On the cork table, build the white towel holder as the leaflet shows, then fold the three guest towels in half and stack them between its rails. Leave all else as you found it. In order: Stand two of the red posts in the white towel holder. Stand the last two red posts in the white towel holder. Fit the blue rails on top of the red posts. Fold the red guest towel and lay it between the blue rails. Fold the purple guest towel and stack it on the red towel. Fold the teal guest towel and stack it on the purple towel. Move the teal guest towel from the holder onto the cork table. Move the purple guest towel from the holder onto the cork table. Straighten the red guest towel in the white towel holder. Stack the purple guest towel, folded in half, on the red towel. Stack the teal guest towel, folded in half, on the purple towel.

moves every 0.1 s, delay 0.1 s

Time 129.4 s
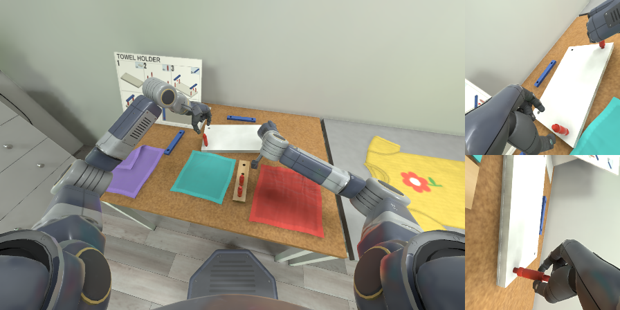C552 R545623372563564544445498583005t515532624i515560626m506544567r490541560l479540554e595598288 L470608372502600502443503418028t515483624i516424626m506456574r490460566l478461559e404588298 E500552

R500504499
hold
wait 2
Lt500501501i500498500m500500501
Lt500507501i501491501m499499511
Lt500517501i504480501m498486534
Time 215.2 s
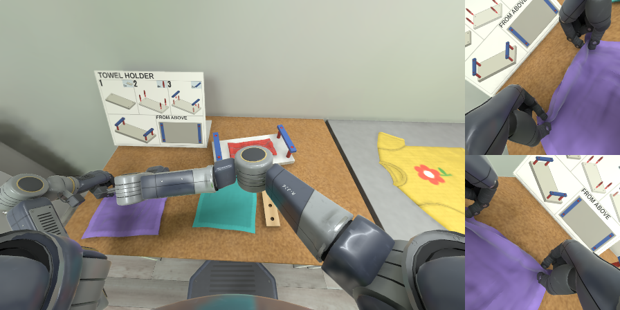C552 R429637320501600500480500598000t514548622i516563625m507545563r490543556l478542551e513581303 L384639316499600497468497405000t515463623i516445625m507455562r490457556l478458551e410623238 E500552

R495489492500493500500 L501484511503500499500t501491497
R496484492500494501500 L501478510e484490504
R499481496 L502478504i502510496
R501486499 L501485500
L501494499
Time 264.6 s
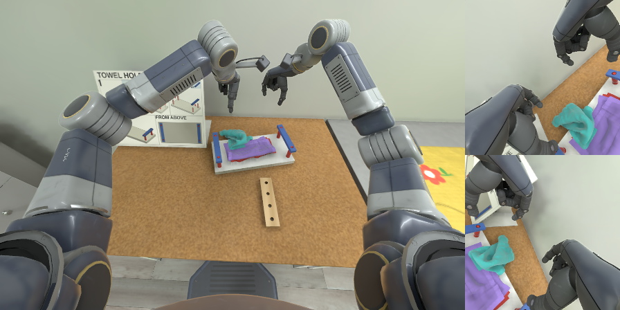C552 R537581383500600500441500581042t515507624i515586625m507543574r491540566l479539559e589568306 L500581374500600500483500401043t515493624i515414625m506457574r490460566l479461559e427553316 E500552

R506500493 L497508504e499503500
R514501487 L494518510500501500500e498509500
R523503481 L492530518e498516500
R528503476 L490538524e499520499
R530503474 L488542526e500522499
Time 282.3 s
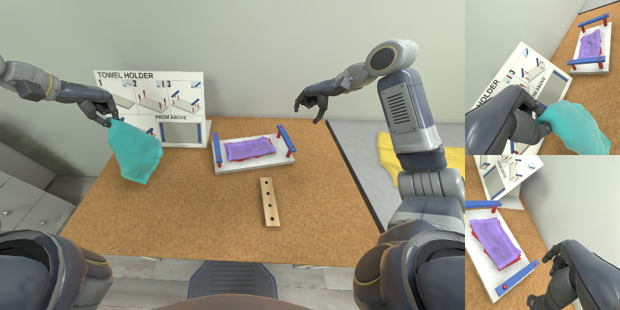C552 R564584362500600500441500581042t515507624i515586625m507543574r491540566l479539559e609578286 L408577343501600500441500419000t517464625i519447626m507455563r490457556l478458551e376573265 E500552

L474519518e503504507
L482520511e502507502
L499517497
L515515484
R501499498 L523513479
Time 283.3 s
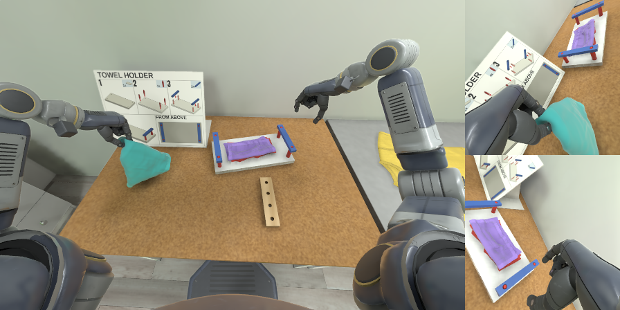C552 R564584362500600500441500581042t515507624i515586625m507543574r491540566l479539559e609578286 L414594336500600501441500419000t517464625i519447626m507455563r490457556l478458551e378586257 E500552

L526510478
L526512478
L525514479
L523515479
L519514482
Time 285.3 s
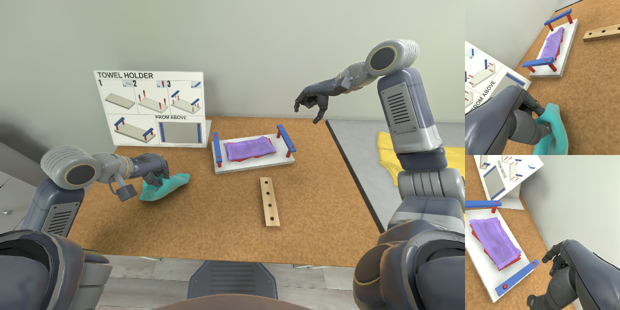C552 R564584362500600500441500581042t515507624i515586625m507543574r491540566l479539559e608578286 L444613312500600500441500419000t517464625i519447626m507455563r490457556l478458551e388606242 E500552

L520516483500505500500
L520517484500507500500
L520517484500508500500
L519517484500508500500
L519517484500508500500
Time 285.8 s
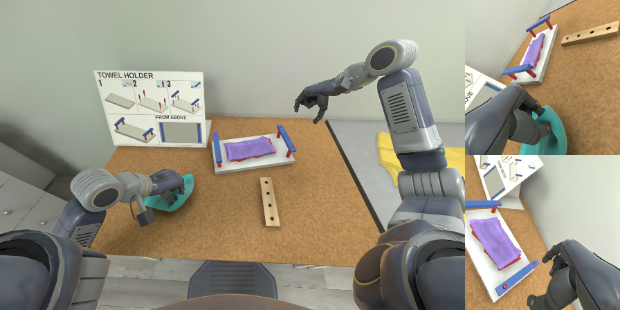C552 R564584362500600500441500581042t515507624i515586625m507543574r491540566l479539559e608578286 L455623303500600500433500426000t517464625i519447626m507455563r490457556l478458551e395612235 E500552

L518516485500507500500e498495488
L517515486500507500500e487487492
L515513486500506500500e485484497
L514512487500504499500e486485500
L513510489500503499500e486486503
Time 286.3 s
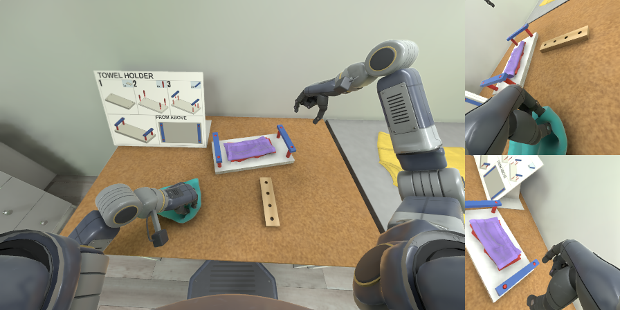C552 R564584362500600500441500581042t515507624i515586625m507543574r491540566l479539559e608578286 L464631296500600500424500435000t517464625i519447626m507455563r490457556l478458551e393609229 E500552

L511508490e488487506
L507505494500501500500e493493506
hold
hold
L499499499
hold
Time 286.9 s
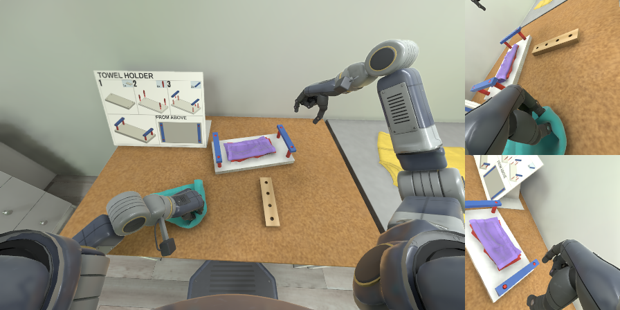C552 R564584362500600500441500581042t515507624i515586625m507543574r491540566l479539559e608578286 L468635293500600500422500437000t517464625i519447626m507455563r490457556l478458551e388604231 E500552

hold
L500500499
hold
L502498499500501500500t498495498i498505498m500500502r500501502l500501501e497498506
L503496499500502500500t498514500i497483501m500501507r500501504l501502505e495496512
L504496499500503500500t498527500i496468500m500501507r500503507e494495514
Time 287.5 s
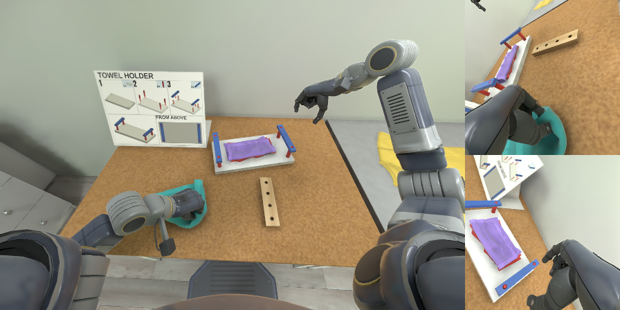C552 R564584362500600500441500581042t515507624i515586625m507543574r491540566l479539559e608578286 L468634293500600500422500438000t516465625i518446626m507455564r490458557l478458552e387604232 E500552

L504496499t499528500i498470499m500500506r500502507e494495514
L504496499500502500500t500517499i499481498m500499504r500501505l500500502
L504496499500503500500m500500504r500500502l500500502
L504495500r500500502
L503496500500502500500l500500502
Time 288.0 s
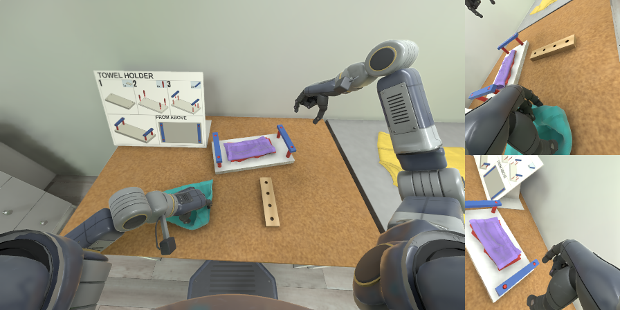C552 R564584362500600500441500581042t515507624i515586625m507543574r491540566l479539559e608578286 L471632293500600500419500441043t515492624i515414625m507456573r490460565l478460557e385602239 E500552

L504496499500503500500
L504496499
L504496499500502500500l501501501
L503496499500503500500
L503496499
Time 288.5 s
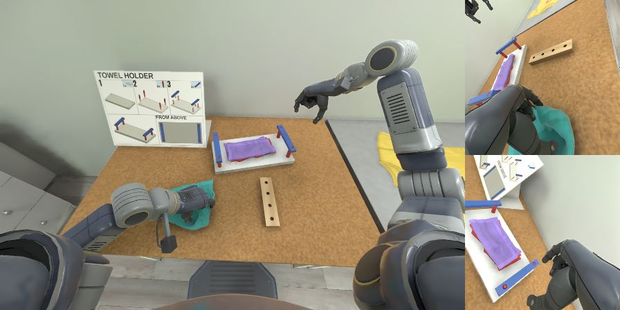C552 R564584362500600500441500581042t515507624i515586625m507543574r491540566l479539559e608578286 L473630293500600500417500445043t515493624i515414625m507456574r490460566l479460559e386603244 E500552

L503494500500502500500
L502487501
L499480503
L495474506
L490471510500499500500
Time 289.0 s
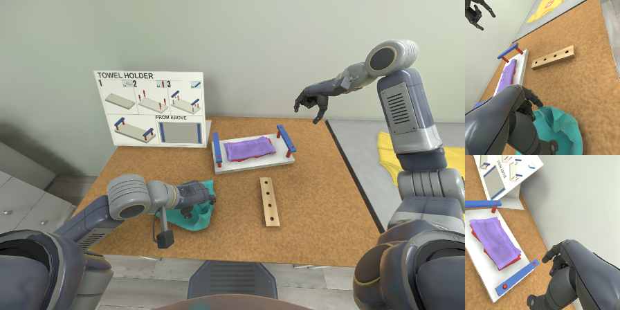C552 R564584362500600500441500581042t515507624i515586625m507543574r491540566l479539559e608578286 L473623294500600500415500447043t515493624i515414625m507456574r490460566l479461559e386603251 E500552

L482474514500494500500
L475480518500489500500
L468484521501486500500
L463485524501485500500
L462485525500485500500
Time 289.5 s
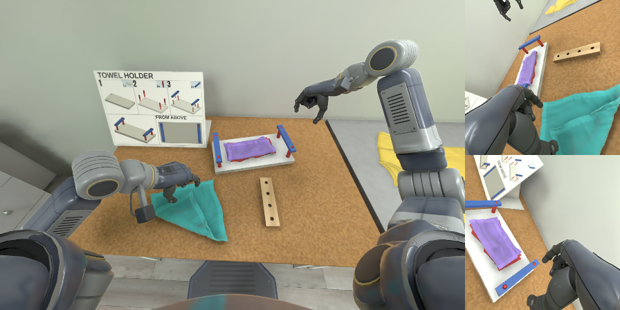C552 R564584362500600500441500581042t515507624i515586625m507543574r491540566l479539559e608578286 L461611304500600501426500433043t515493624i515414625m507456574r490460566l479461559e383598253 E500552

L464486524500486500500
L472488519500489500500
L481492512500492500500e495491499
L490496505
hold
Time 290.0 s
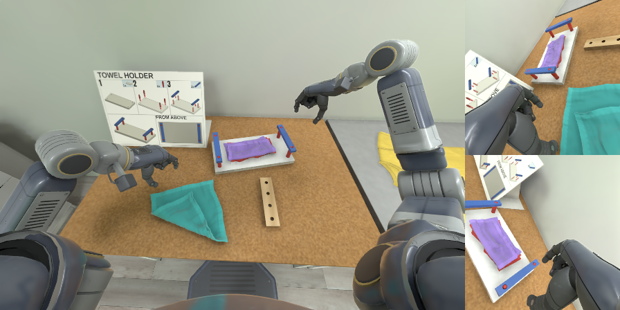C552 R564584362500600500441500581042t515507624i515586625m507543574r491540566l479539559e608578286 L446605314500600500441500419043t515493624i515414625m507456574r490460566l479461559e380594249 E500552

hold
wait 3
L501500499
hold
hold
hold
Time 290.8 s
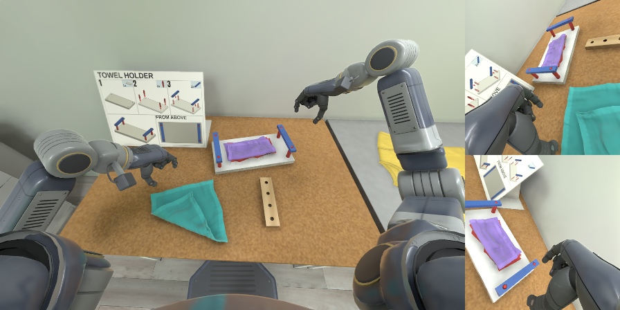C552 R564584362500600500441500581042t515507624i515586625m507543574r491540566l479539559e608578286 L446605315500600500441500419043t515493624i515414625m507456574r490460566l479461559e380593249 E500552

B498496503
B494486510
B488472521
B483459530
B480451535
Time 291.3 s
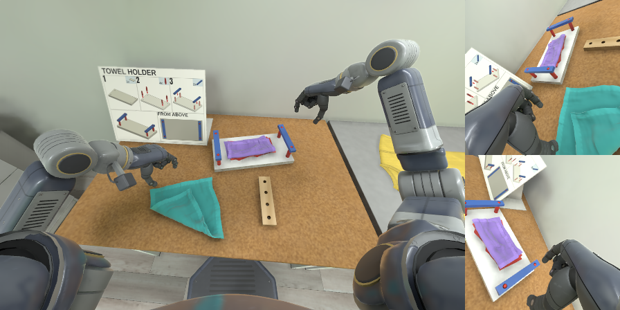C552 R565584361501600500441501581042t515507624i515586625m507543574r491540566l479539559e609578285 L446605314501600500441500419043t515493624i515414625m507456574r490460566l479461559e380593251 E500552

B479449536
B481454534
L498501502 B485464527
B491477517
hold
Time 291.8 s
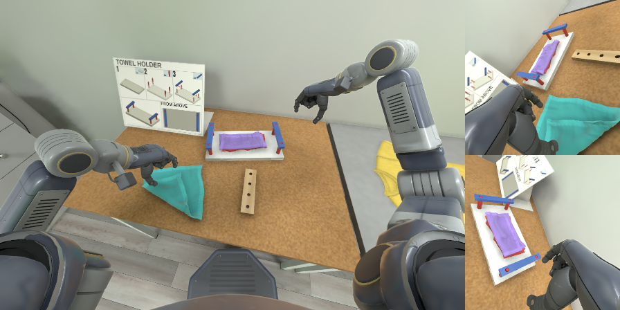C551 R564584362500600500441500581042t515507624i515586625m507543574r491540566l479539559e606578287 L445604315500600500441500419043t515493624i515414625m507456574r490460566l479461559e377593252 E500552

L496501500
hold
hold
hold
hold
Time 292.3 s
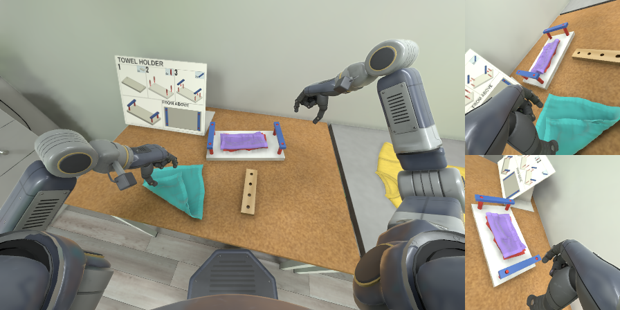C552 R565584362501600500441500581042t515507624i515586625m507543574r491540566l479539559e609578286 L446605315500600500441500419043t515493624i515414625m507456574r490460566l479461559e381593249 E500552

hold
hold
hold
hold
R490501496 L498501506497500502500
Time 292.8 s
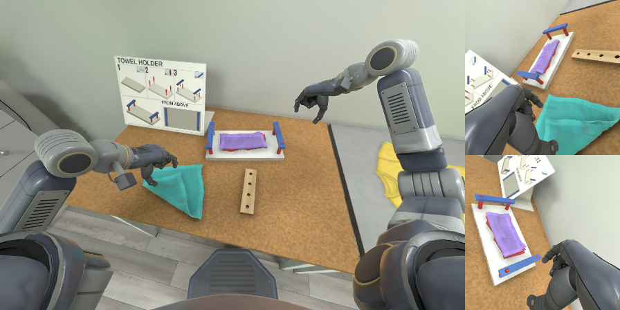C552 R564584362500600500441500581042t515507624i515586625m507543574r491540566l479539559e609578286 L446605315500600500441500419043t515493624i515414625m507456574r490460566l479461559e380593249 E500552

R479504493500501500500 L495503514494501505500
R465507492500502500500 L491507523490502508500
R455509489500502500500 L489512528488502509500
R450510487500502500500e488505511 L490521526489501508500
R449510486500503500500e487502513 L492529520491501507500
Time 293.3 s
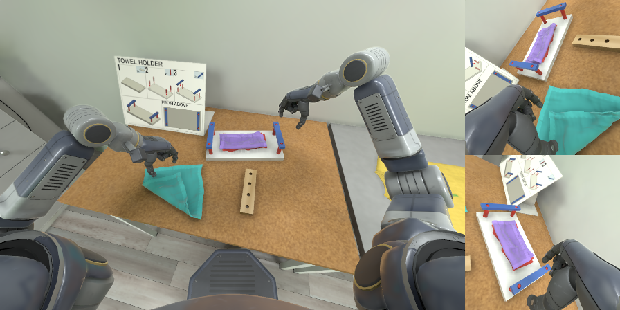C552 R547588358500600500443500582042t515507624i515586625m507543574r491540566l479539559e605581289 L441609325488598484440480422043t515493624i515414625m507456574r490460566l479461559e379586263 E500552

R449510486500503500500 L495537512494501505500
R449510486500502500500 L498541505e505514498
R448511486500502501500 L500540500499500502500
R448510487500502501500 L499534497
R449510487500503500500e472497520 L497524493
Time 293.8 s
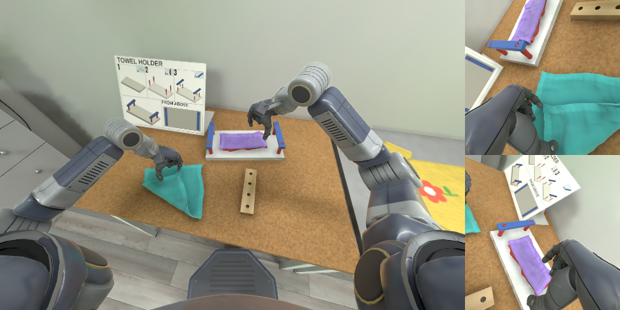C552 R519594351500600500447500585042t515507624i515586625m507543574r491540566l479539559e595582298 L439630329481595475441469425043t515493624i515414625m507456574r490460566l479461559e382589267 E500552

R449510487501503500500e469495520 L493514487
R449510486501502500500e465497519 L489506479
R449511486500502500500e463499517 L486501473
R450511487500503500500e460498515 L484499469
R450511487500503501500e458497513 L483500468
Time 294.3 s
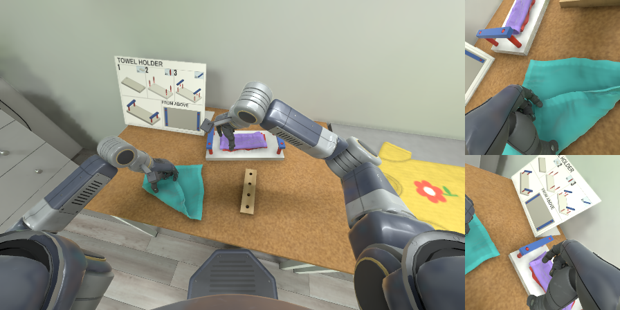C552 R491600345501600500451500587042t515508624i515586625m507543574r491540566l479539559e577581309 L434635320481595476441470425044t515493624i515413625m507456574r490460566l479461559e381594255 E500552

R451514487500503501500 L483500467i500502500
R453517488501504500500 L483500467
R459523489501503500500 L483500468
R467525491500502501500 L484499469
R481522494 L488499476i500502501
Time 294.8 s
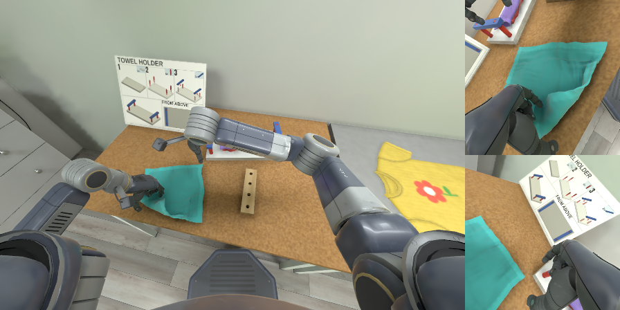C552 R465610339501600500456501590042t515508624i515586625m507543574r491540566l479539559e554581314 L424635303482595477441470425043t515493624i515413625m507456574r490460566l479461559e382594232 E500552

R491516497e493504498 L492498485e501492483
R496513498 L495498489e498488488
R496512499501501500500 L495498490499501500500e493479489
R495513498 L496498490i500499499e481448491
R495513497500501501500 L494496488e477420494
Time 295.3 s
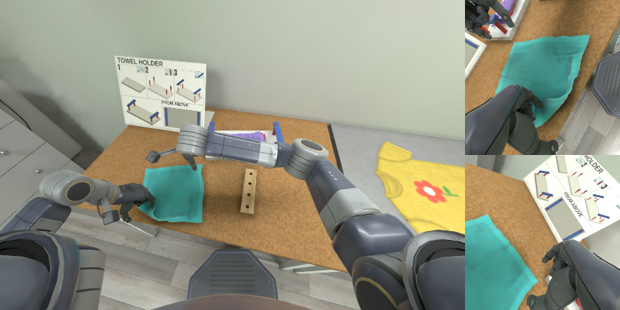C552 R460619338501600500458500591042t515508624i515586625m507543574r491540566l479539559e549584313 L420635295481595476440470426043t515493624i515415626m507456574r490460566l479461559e382589220 E500552

R497515498 L493489487e486419497
R500516499500501500500 L492481487e497417497
R501512499 L493482497502497499500e503426505
R501505499 L496489513505492499500e502461511
L498495526506489498500e496495513
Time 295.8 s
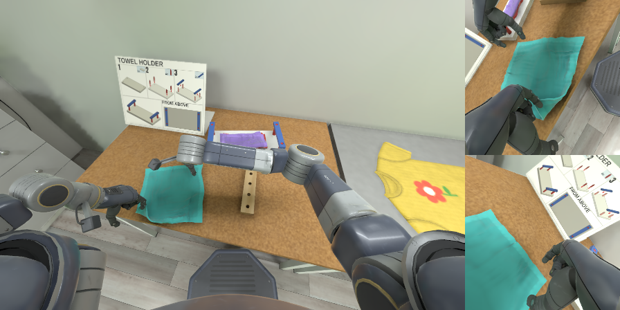C552 R458627338500600500459500591042t515508624i515586625m507543574r491540566l479539559e548588311 L415628292482596477443471423043t515493624i515414625m507456574r490460566l479461559e376546219 E500552

L498498532507488497500e494508516
L499499534507488497500e493510518
L500498534507488497500e493510518
L500497534508489497500e495511519
L500498534508489497500e496511521
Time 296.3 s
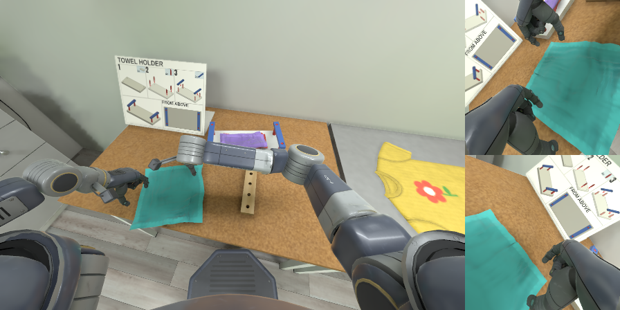C552 R458627338500600500459500591042t515508624i515586625m507543574r491540566l479539559e548588311 L415627310492599486461484409043t515493624i515414625m507456574r490460566l479461559e374547228 E500552

L500498534507488497500
L500498534507488497500
L500499530507490498500
L500499524506492499500
L501498516504494499500
